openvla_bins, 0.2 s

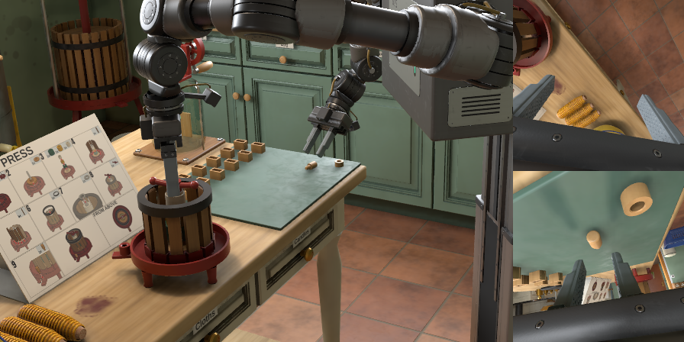R 156 -56 2320, -47 85 -22, 72 23 -65, 35. L -149 8 1511, 6 92 39, 12 38 -92, 110. Base. Camera 916, -6 -92 -39

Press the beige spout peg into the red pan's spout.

129 142 134 128 128 128 82 128 128 128 128 128 128 255 128 128 128
